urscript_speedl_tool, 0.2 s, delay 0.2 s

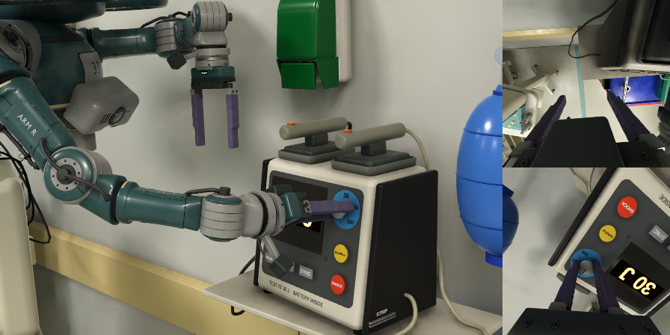R 126 297 1032, 78 16 60, -59 49 64, 27. L -76 210 1247, 0 100 -6, 73 -4 -69, 80. Camera 1585, -1 21 98, 100 4 0

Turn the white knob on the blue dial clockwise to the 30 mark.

speedl(in_tool([0.000, 0.000, 0.000, 0.00, 0.00, 0.00]), a=5) # right
rq_move(126) # right
speedl(in_tool([0.000, 0.000, 0.000, 0.00, 0.00, 0.00]), a=5) # left
rq_move(0) # left
